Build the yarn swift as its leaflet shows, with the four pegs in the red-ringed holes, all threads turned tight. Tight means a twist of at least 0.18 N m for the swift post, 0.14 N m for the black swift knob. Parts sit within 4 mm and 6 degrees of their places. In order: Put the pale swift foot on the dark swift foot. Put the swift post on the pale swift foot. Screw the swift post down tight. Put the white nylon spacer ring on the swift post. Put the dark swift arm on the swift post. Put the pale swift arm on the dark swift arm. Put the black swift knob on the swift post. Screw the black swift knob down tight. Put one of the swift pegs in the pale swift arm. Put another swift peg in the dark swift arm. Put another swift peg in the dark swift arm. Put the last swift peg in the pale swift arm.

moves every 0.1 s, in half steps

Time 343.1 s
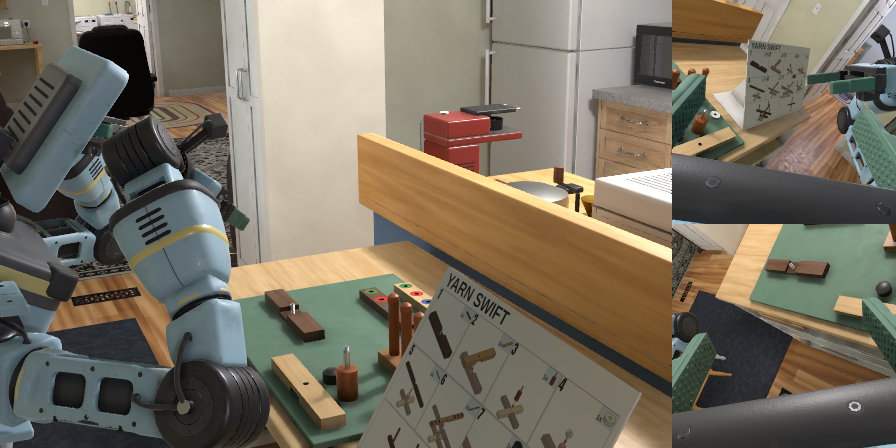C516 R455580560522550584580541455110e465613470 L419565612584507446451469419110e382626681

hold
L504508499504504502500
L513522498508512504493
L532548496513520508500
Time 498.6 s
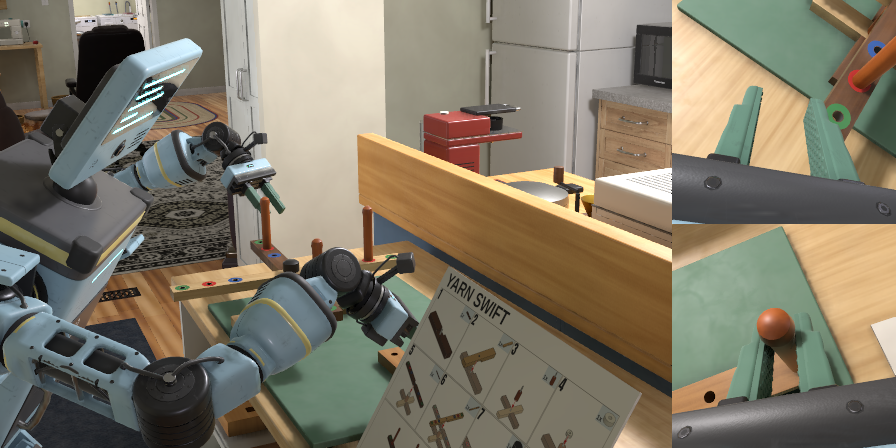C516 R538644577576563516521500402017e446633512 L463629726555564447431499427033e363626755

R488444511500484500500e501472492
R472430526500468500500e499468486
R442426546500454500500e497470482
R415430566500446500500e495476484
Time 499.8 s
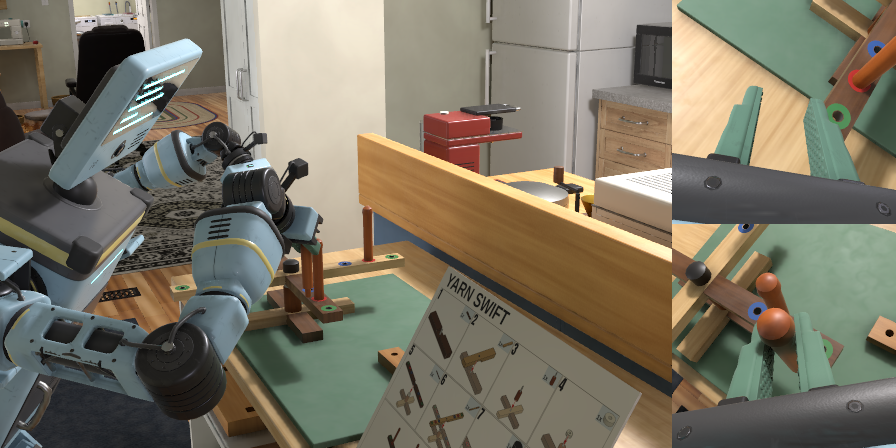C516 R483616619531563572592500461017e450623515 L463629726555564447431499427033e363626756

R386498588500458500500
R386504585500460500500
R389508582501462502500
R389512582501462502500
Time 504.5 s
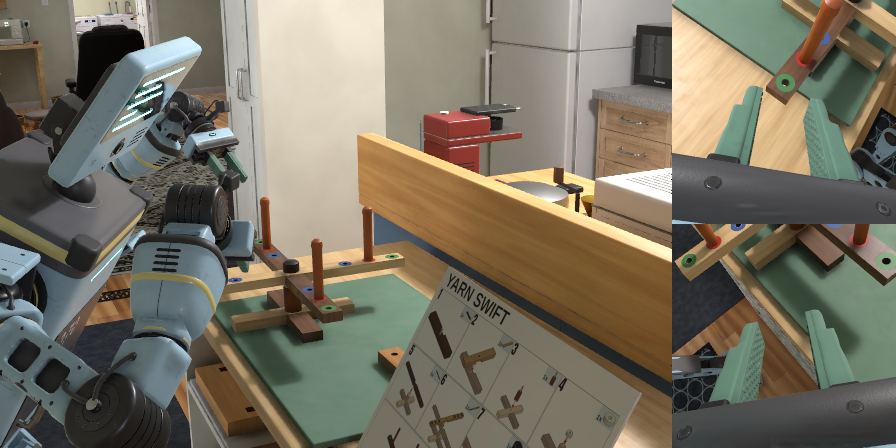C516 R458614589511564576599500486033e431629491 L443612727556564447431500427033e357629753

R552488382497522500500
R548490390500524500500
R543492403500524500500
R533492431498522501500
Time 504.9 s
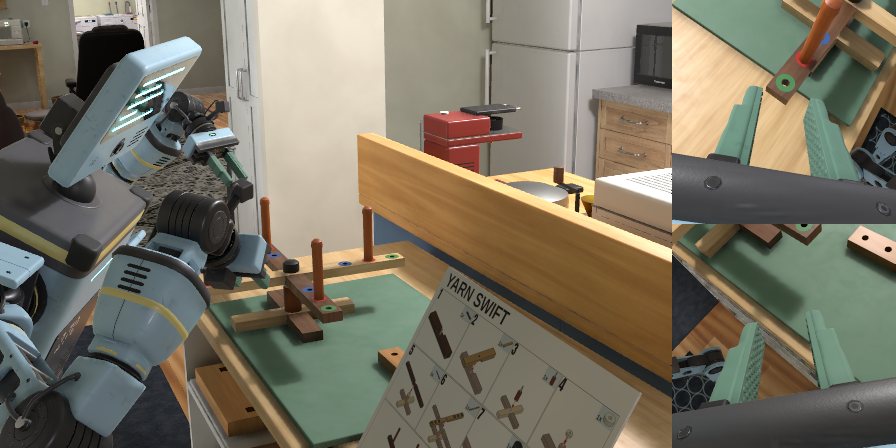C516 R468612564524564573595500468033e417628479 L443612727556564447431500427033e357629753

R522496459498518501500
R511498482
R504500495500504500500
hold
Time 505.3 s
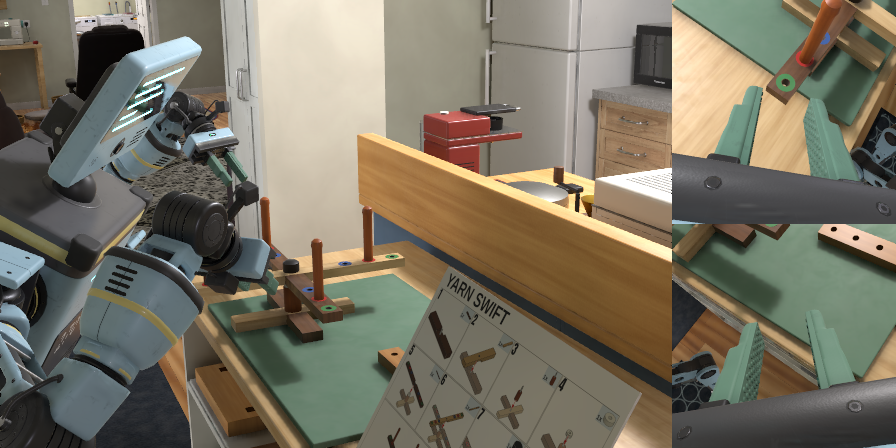C516 R471612559530564570592501460033e414627477 L443612728556564447431500427033e357629753

hold
hold
hold
hold
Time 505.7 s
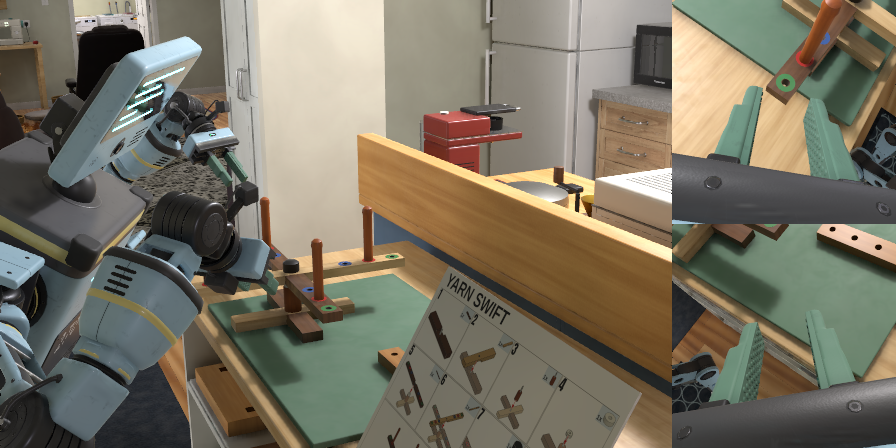C516 R471612559530564570592501460033e414627477 L443612727556564447431500427033e357629753

hold
hold
hold
hold
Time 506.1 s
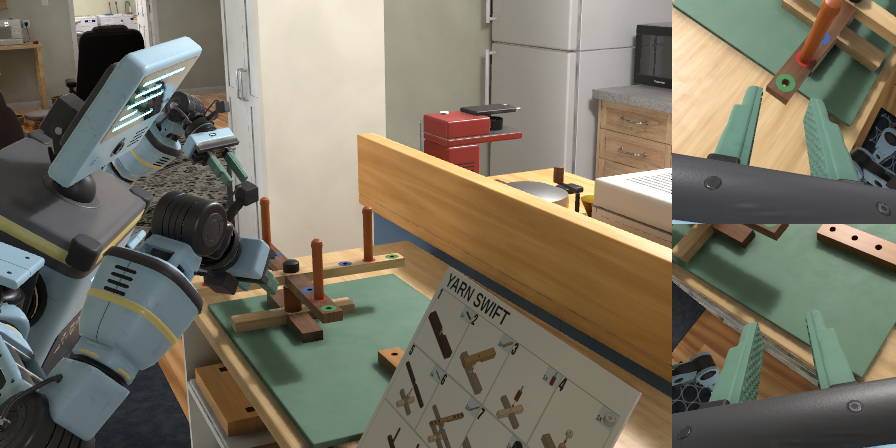C516 R471612559530564570592501460033e414627477 L443612727556564447431500427033e357629753

done
